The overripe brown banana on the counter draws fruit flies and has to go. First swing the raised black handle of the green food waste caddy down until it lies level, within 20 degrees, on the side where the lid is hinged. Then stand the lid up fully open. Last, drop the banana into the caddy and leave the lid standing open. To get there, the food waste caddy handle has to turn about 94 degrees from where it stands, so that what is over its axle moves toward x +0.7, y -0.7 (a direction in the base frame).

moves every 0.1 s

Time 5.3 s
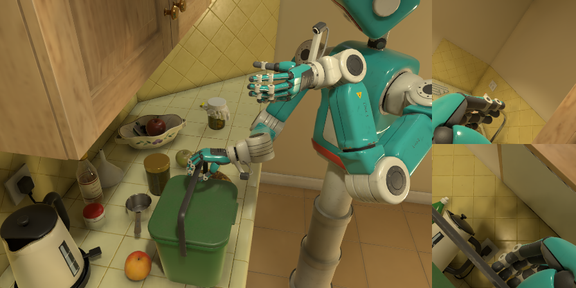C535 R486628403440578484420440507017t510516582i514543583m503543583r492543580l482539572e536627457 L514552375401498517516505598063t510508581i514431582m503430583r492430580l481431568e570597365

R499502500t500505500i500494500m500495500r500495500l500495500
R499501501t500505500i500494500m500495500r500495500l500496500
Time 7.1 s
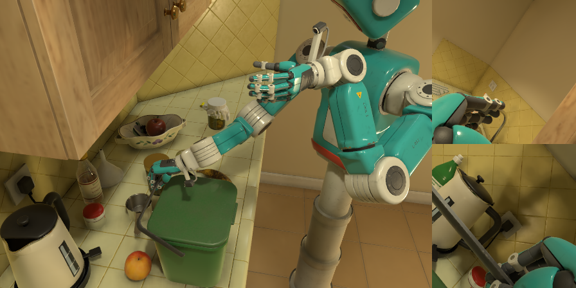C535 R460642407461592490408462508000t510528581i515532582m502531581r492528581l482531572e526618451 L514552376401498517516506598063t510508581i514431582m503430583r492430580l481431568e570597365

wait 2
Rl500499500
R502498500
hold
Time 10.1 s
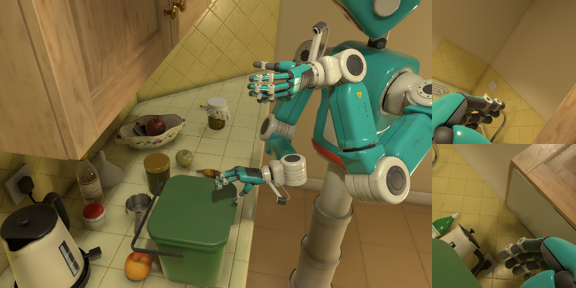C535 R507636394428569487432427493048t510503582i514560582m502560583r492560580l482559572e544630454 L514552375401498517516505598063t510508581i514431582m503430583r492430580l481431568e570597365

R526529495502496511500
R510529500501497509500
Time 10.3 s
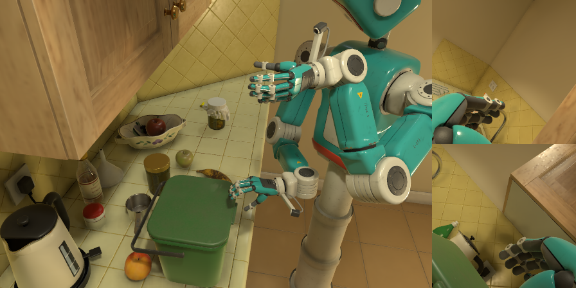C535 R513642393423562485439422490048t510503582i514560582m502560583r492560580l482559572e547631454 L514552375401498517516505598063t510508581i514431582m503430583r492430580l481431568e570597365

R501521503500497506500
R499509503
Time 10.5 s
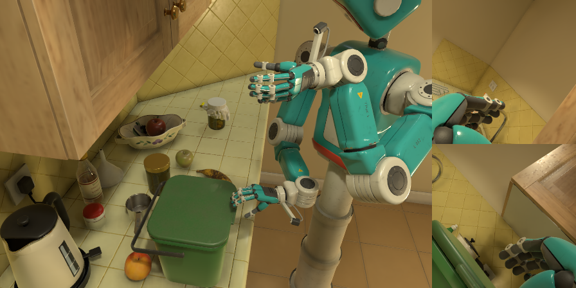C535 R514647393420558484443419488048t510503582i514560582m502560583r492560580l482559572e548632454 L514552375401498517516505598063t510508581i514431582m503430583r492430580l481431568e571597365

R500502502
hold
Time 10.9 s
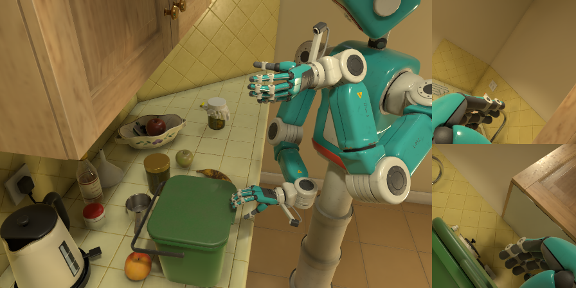C535 R513648393420558483443419488048t510503582i514560582m502560583r492560580l482559572e548632454 L514552375401498517516505598063t510508581i514431582m503430583r492430580l481431568e571597365

R489500503
R486500503
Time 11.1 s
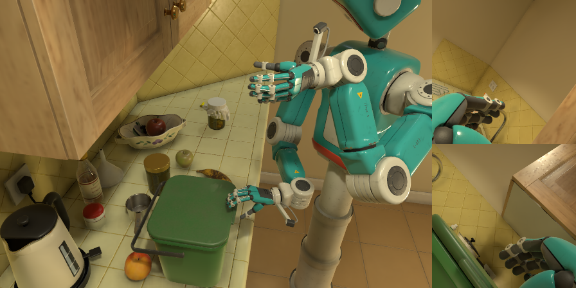C535 R511648394420558484443419489048t510503582i514560582m502560583r492560580l482559572e547631454 L514552375401498517516505598063t510508581i514431582m503430583r492430580l481431568e571597365

R487498504
R491494503
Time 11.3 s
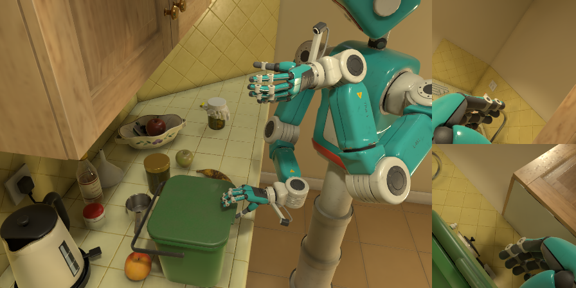C535 R508647394420558484443419489048t510503582i514560582m502560583r492560580l482559572e546631455 L514552375401498517516505598063t510508581i514431582m503430583r492430580l481431568e571597365

R495488502
R498484502
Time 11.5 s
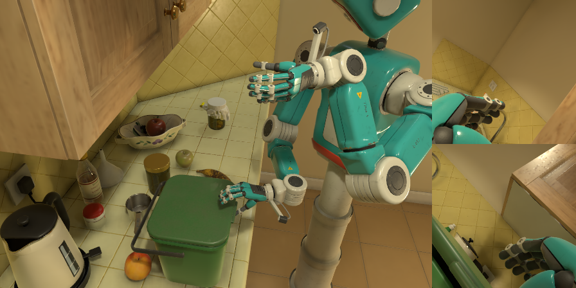C535 R507645394420558484443419489049t510502582i514560582m502560583r492560580l482559572e545631455 L514552375401498517516505598063t510508581i514431582m503430583r492430580l481431568e571597365

R498480502501500500500
R496472502501499499500
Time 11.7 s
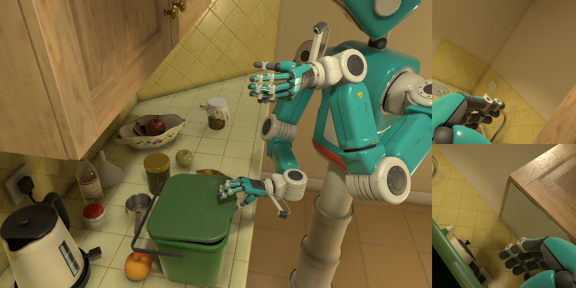C535 R506642394420558484443419488049t510502582i514560582m502560583r492560580l482559572e544631456 L514552375401498517516505598063t510508581i514431582m503430583r492430580l481431568e571597365

R492464502500499498500e485494503
R485456504500498497500
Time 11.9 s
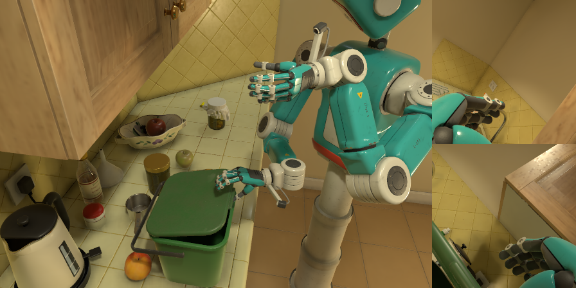C535 R504632395422560483441420487049t510502582i514560582m502560583r492560580l482559572e541630457 L514552375401498517516505598063t510508581i514431582m503430583r492430580l481431568e571597365

R479452505501497497500
R473452506501496497500
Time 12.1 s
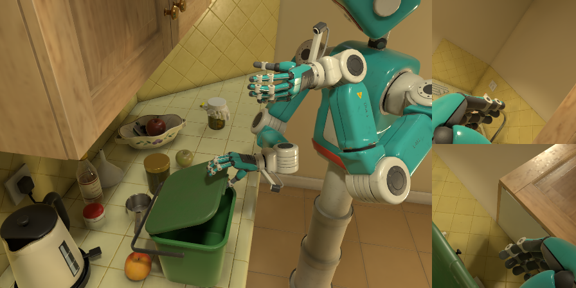C535 R499622396424562482440422485049t510502582i514560582m502560583r492560580l482559572e537628457 L514552375401498517516505598063t510508581i514431582m503430583r492430580l481431568e570597365

R469454507500496497500
R464459508500496498500
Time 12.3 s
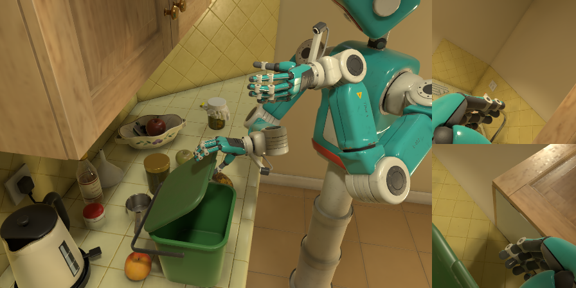C535 R491613397426564480438423483049t510502582i514560582m502560583r492560580l482559572e532624457 L514552375401498517516505598063t510508581i514431582m503430583r492430580l481431568e570597365

R459464509501496498500e472476504
R455470510501496498500e473475506
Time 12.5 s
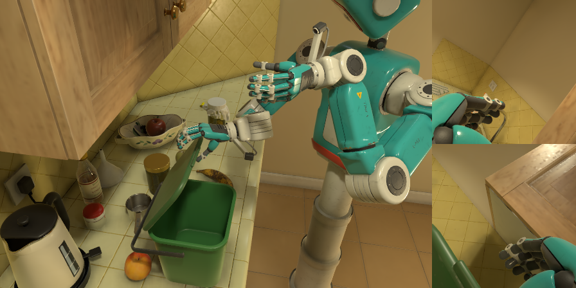C535 R482606398428565478438424480048t510502582i514560582m502560583r492560580l482559572e526620458 L514552375401498517516505598063t510508581i514431582m503430583r492430580l481431568e570597365

R453476510500497498500e478476506
R455484510500497498500
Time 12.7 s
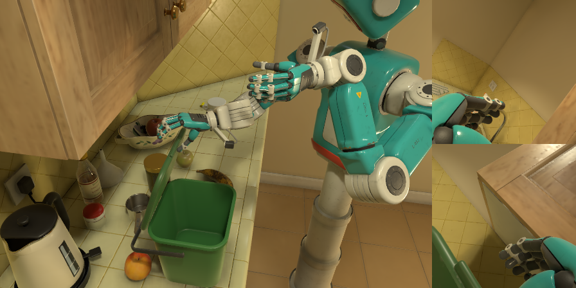C535 R472601400429567477437425479048t510502582i514560582m502560583r492560580l482559572e521615460 L514552375401498517516505598063t510508581i514431582m503430583r492430580l481431568e570597365

R460491509500497498500
R467496507501498498500
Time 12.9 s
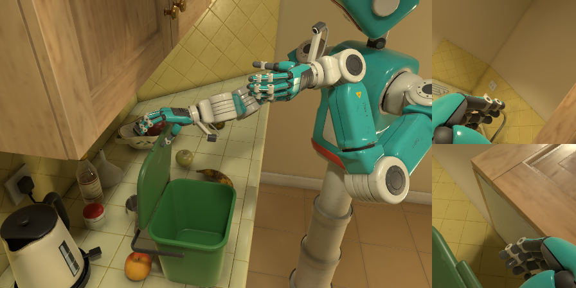C535 R463600402431568475436427477048t510502582i514560582m502560583r492560580l482559572e518611461 L514552376401498517516505598063t510508581i514431582m503430583r492430580l481431568e570597365

R473498506501498499500
R479500505
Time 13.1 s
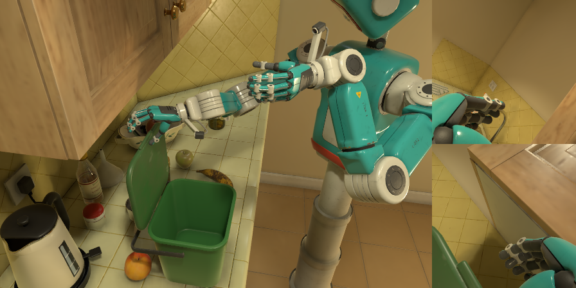C535 R457600403432569475436427476048t510502582i514560582m502560583r492560580l482559572e517608461 L514552376401498517516505598063t510508581i514431582m503430583r492430580l481431568e570597365

R484501504500499499500
R492500502
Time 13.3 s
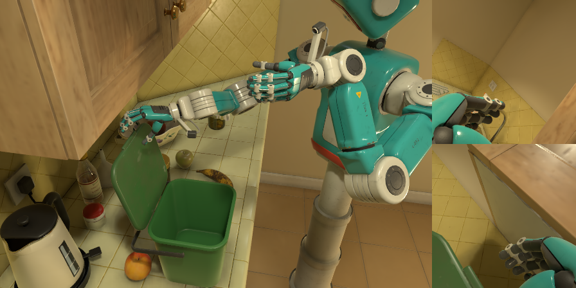C535 R454600403432569475435428476048t510502582i514560582m502560583r492560580l482559572e516607461 L514552376401498517516506598063t510508581i514431582m503430583r492430580l481431568e570597365

hold
hold
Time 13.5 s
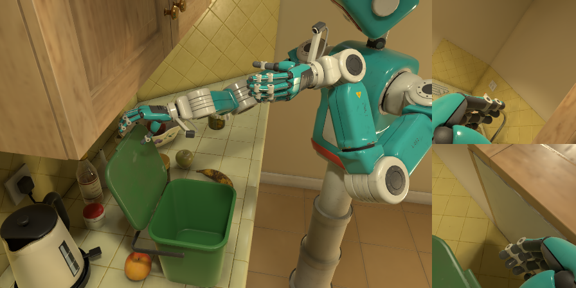C535 R454600403433569475435428475048t510502582i514560582m502560583r492560580l482559572e516607461 L514552376401498517516506598063t510508581i514431582m503430583r492430580l481431568e570597365

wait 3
R502500500
hold
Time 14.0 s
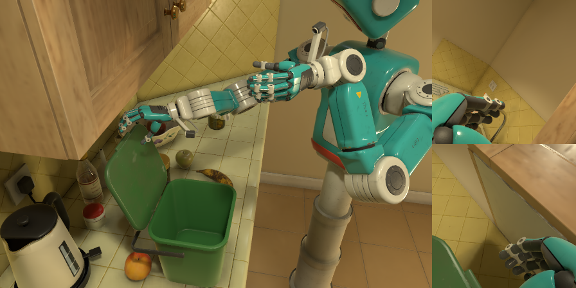C535 R454600403432569475435428475048t510502582i514560582m502560583r492560580l482559572e516607461 L514552376401498517516506598063t510508581i514431582m503430583r492430580l481431568e570597365

hold
hold
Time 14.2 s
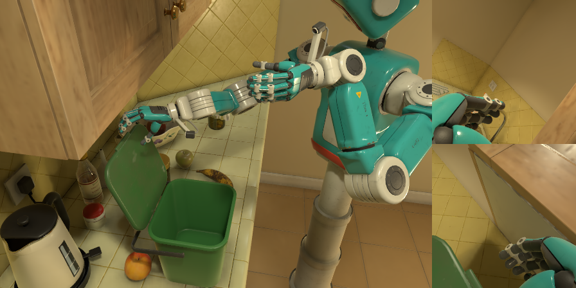C535 R454601403432569475435428475048t510502582i514560582m502560583r492560580l482559572e516607461 L514552376401498517516505598063t510508581i514431582m503430583r492430580l481431568e570597365

R512502501t500490499i500510500m500510500r500509500l500508497
R523505503
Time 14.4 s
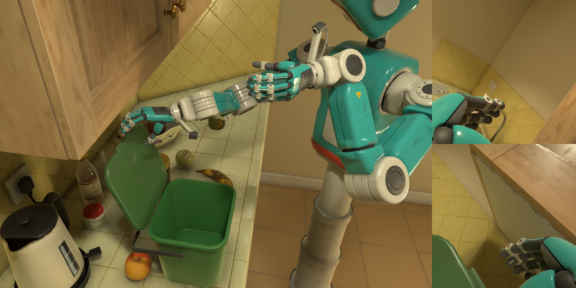C535 R455601403433569475435428475052t510501582i514562583m502561583r492562581l482560572e516608461 L514552376401498517516505598063t510508581i514431582m503430583r492430580l481431568e570597365

R530511510r500508500
R533518517l499505497
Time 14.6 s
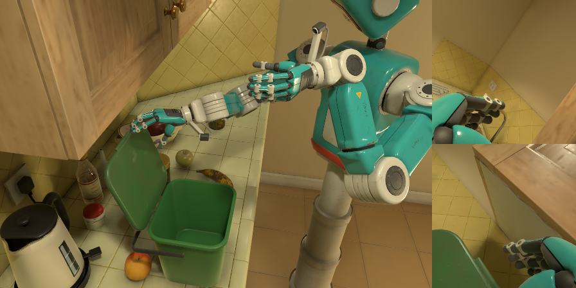C535 R461603405432569475435428475064t510493581i514570582m502569583r492569581l482566569e518611465 L514552375401498517517505598063t510508581i514431582m503430583r492430580l481431568e570597365

R534525524e514517531
R533529529
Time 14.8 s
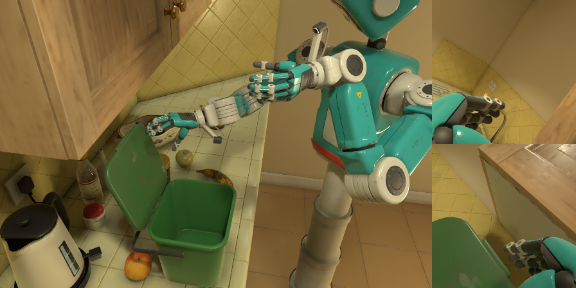C535 R470610411432569475436428475064t510492581i514570582m502569583r492570581l482567569e521615472 L514552376401498517517506598063t510508581i514431582m503430583r492430580l481431568e570597365

R531531532
R530532533
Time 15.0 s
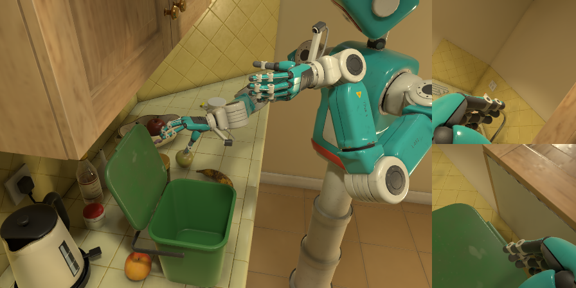C535 R476617418432569474435428475064t510492581i514570582m502569583r492570581l482567569e526618480 L514552376401498517517506598063t510508581i514431582m503430583r492430580l481431568e570597365

R528533534503499499500
R526533534507498497500
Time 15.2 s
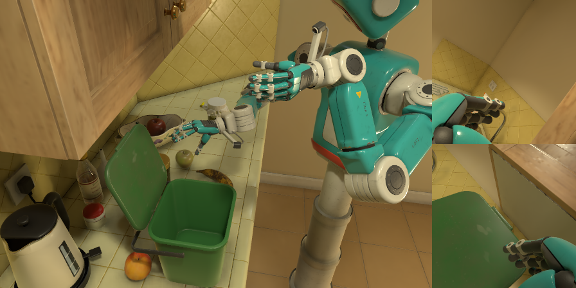C535 R481624426433570476435429473064t510492581i514570582m502569583r492570581l482567569e531619489 L514552376401498517517506598063t510508581i514431582m503430583r492430580l481431568e570597365

R525533534511497496500e514484535
R524534534515496495500
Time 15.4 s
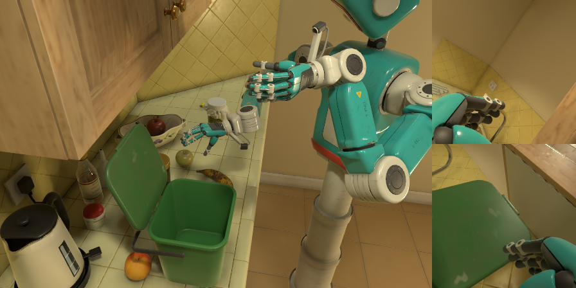C535 R486631433436574480434434465064t510492581i514570582m502569583r492570581l482567569e535615497 L514552376401498517517506598063t510508581i514431582m503430583r492430580l481431568e570597365

R523534534516496494500
R522535534516496493500
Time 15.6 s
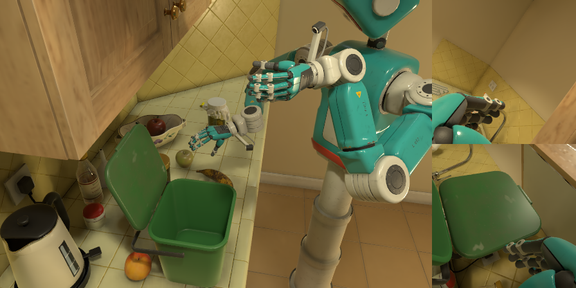C535 R491639441440579488432442456064t510492581i514570582m502569583r492570581l482567569e537610503 L514552376401498517517506598063t510508581i514431582m503430583r492430580l481431568e570597365

R522535533516496494500
R521535533516496494500
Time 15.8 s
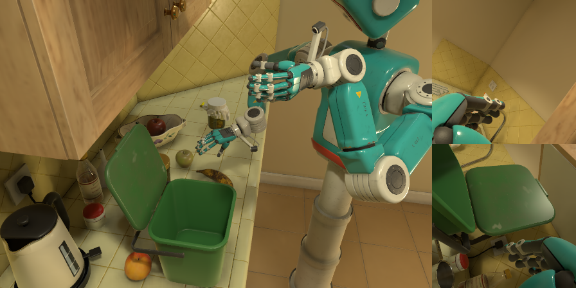C535 R495647448444583495431450447064t510492581i514570582m502569583r492570581l482567569e538606507 L514552376401498517517506598063t510508581i514431582m503430583r492430580l481431568e571597365

R520535534516496494500
R519536534516496494500
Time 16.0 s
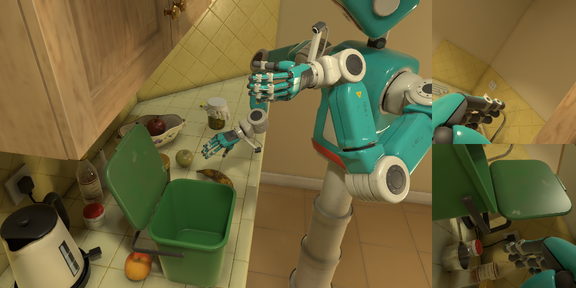C535 R499654455447585503431460440064t510492581i514570582m502569583r492570581l482567569e539603509 L514552376401498517517506598063t510508581i514431582m503430583r492430580l481431568e571597365

R518537534516496494500
R517537532516496494500
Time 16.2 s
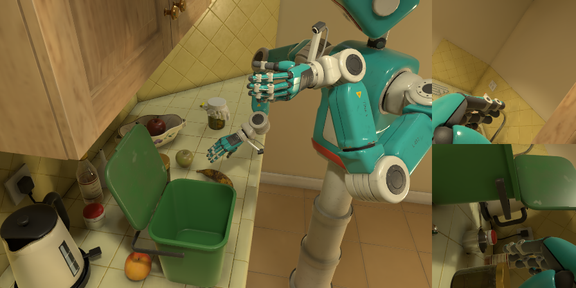C535 R502662463451586512432470433064t510492581i514570582m502569583r492570581l482567569e540602510 L514552376401498517517506598063t510508581i514431582m503430583r492430580l481431568e571597365

R515536529515496494500
R512534525513496495500
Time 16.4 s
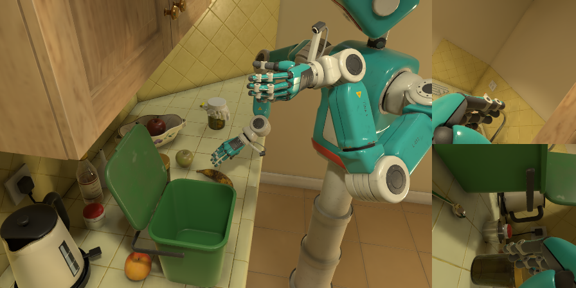C535 R505670469454587520433481429064t510492581i514570582m502569583r492570581l482567569e542603510 L514552376401498517517506598063t510508581i514431582m503430583r492430580l481431568e571597365

R508529518511497496500
R505522511508498497500
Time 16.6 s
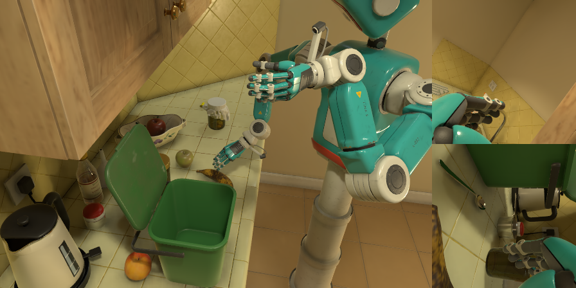C535 R506676473456586525434488426064t510492581i514570582m502569583r492570581l482567569e543606510 L514552376401498517517506598063t510508581i514431582m503430583r492430580l481431568e571597365

R502512505505499498500
R501504502
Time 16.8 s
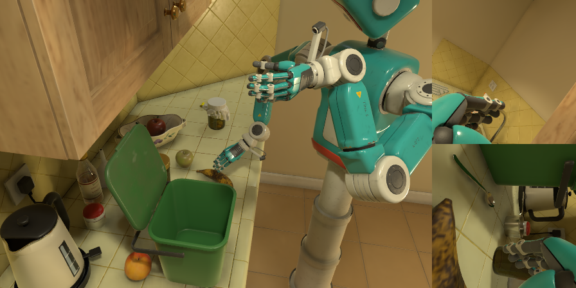C535 R506678473457586527434491425064t510492581i514570582m502569583r492570581l482567569e544608509 L514552376401498517516506598063t510508581i514431582m503430583r492430580l481431568e571597365

R502500500
hold
R501501500
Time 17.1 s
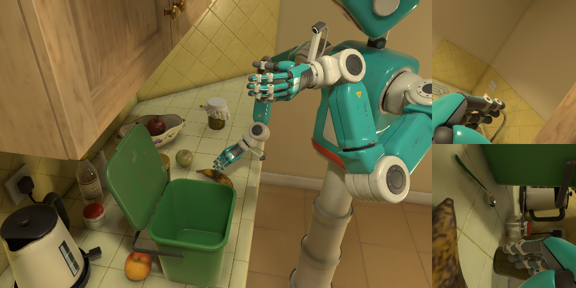C535 R506678473457586527434491425064t510492581i514570582m502569583r492570581l482567569e544608509 L514552376401498517516506598063t510508581i514431582m503430583r492430580l481431568e571597365

R499510502e500508495
R497520503499501500500e503516491
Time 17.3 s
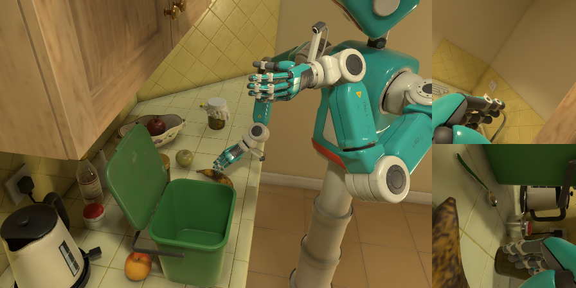C535 R506680474457586527434491425064t510492581i514570582m502569583r492570581l482567569e544609508 L514552376401498517516506598063t510508581i514431582m503430583r492430580l481431568e571597365

R495527504
R495529504
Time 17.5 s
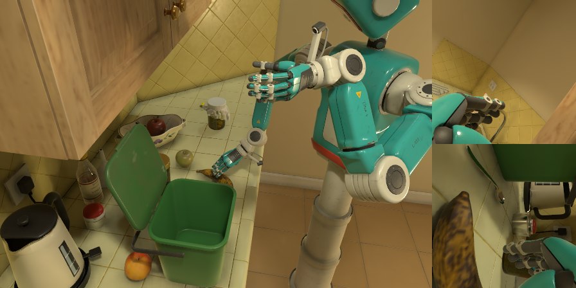C535 R504686475457586527434490426064t510492581i514570582m502569583r492570581l482567569e546614506 L514552376401498517516506598063t510508581i514431582m503430583r492430580l481431568e570597365

R497526503
R498519503
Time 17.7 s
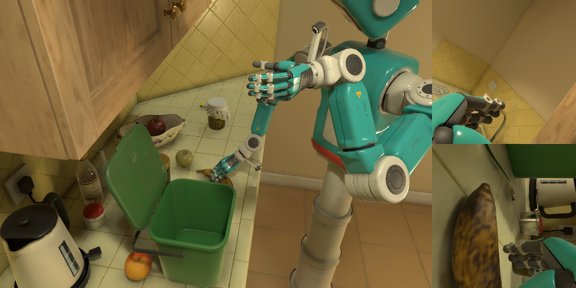C535 R503692475457586527434490426064t510492581i514570582m502569583r492570581l482567569e548618502 L514552376401498517516506598063t510508581i514431582m503430583r492430580l481431568e570597365

R500510502
R501503500
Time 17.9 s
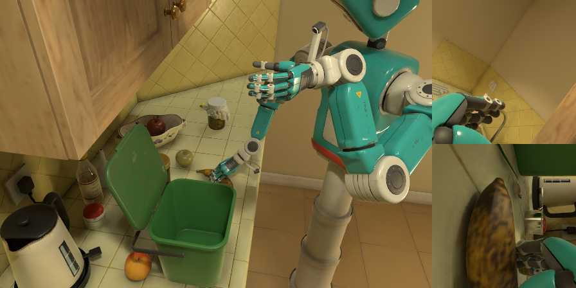C535 R503695476457586527434490426064t510492581i514570582m502569583r492570581l482567569e548620500 L514552376401498517516506598063t510508581i514431582m503430583r492430580l481431568e570597365

hold
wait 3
R501499500
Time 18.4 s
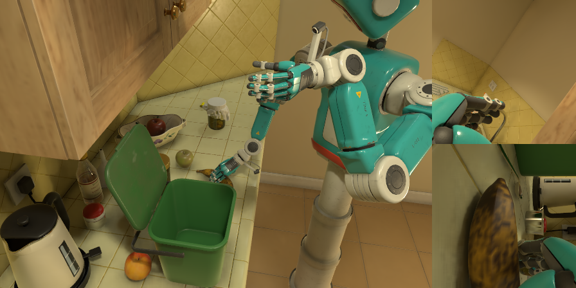C535 R503695476457586527434490426064t510492581i514570582m502569583r492570581l482567569e548620500 L514552376401498517516506598063t510508581i514431582m503430583r492430580l481431568e570597365

hold
hold
R501500501t500515501i499488501m500488500r500488500l500490504
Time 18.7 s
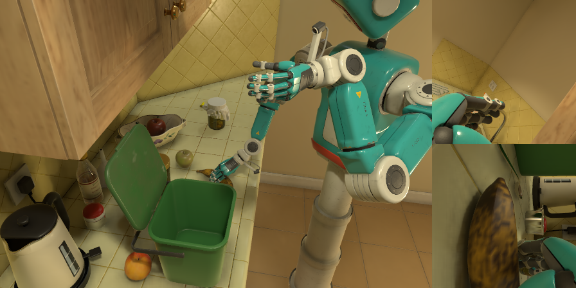C535 R503695476457586527434490426064t510493581i514570582m502569583r492570581l482567569e548620500 L514552376401498517516506598063t510508581i514431582m503430583r492430580l481431568e570597365

R501500501501500501500l500488504
R501500500t500513500i500488500m500488500r500490499l500488502
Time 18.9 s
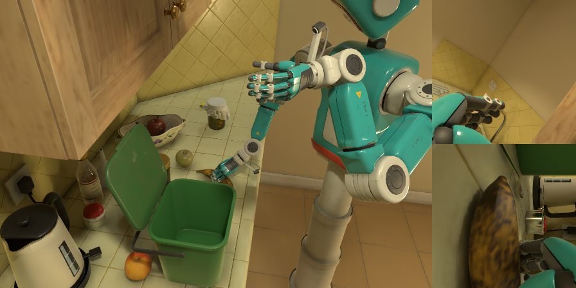C535 R503695476457586527434490426048t510502582i514560583m502561583r492561581l482558572e548621500 L514552376401498517516506598063t510508581i514431582m503430583r492430580l481431568e570597365

Rt500510500i500491500m500488500r500490499l500490500
R501500500t500506500i500489500m500488500r500489500
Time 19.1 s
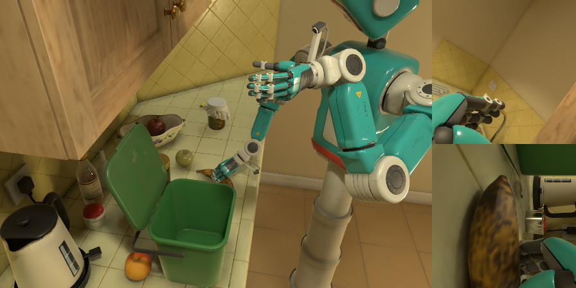C535 R503695476456586528434490426036t510508582i514554583m502554583r492554580l482550572e548621500 L514552376401498517516506598063t510508581i514431582m503430583r492430580l481431568e570597365

R501499500t500507500i500490500m500495500r500490500l499498499
R502493500t500505500i500495500m500494500r500495500l500499500
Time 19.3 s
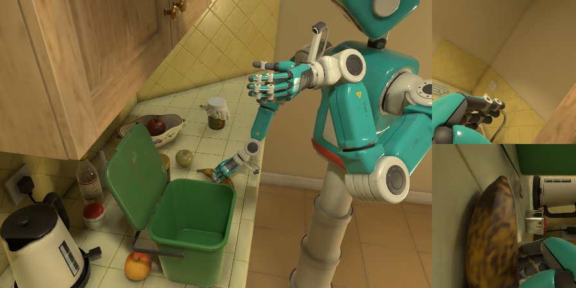C535 R503695476456586528434490426034t510507582i514550583m502551583r492551581l482549572e548621500 L514552376401498517516505598063t510508581i514431582m503430583r492430580l481431568e570597365

R502485499t500511499i500494499m501496499r500494500l500497500
R501474498t502532489i500484495m501491497l500497500
